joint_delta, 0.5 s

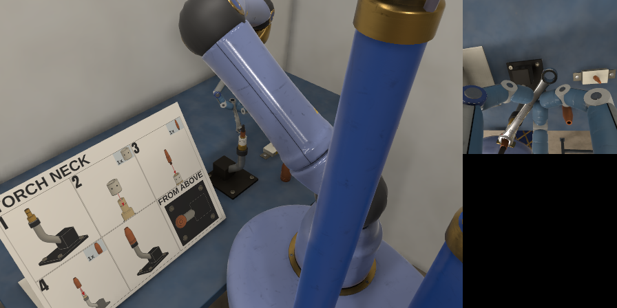R joints -44 46 -75 106 56 73 58, 502 -31 1023, 4 14 -99, -31 -94 -15, 6, tips 0 -17 133, 6 5 132, -7 5 132. Torso joints 582. Base. Camera -265 391 1619, 67 -36 -65, -46 -89 2

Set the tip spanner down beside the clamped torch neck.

R560569568423526475425494t500504498i497497497m504497497
